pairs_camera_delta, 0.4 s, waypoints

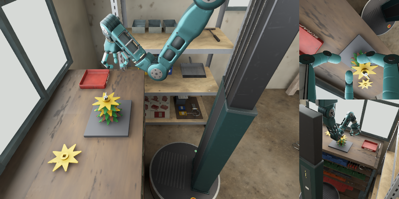R -172 -175 884, 0 74 68, 22 66 -72, 41, tips 0 -29 136, 25 14 137, -25 14 136. Base. Camera 1518, 0 -74 -67

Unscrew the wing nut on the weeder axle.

position x=-41 y=+103 z=-94 rotation rx=-0.4 ry=-11.6 rz=-10.9 grip=+1 thumb thumb_x=+0 thumb_y=+0 thumb_z=+0 index index_x=+0 index_y=+0 index_z=+0 middle middle_x=+0 middle_y=+0 middle_z=+0 | base forward=+0 left=+0 turn_left=+0.0
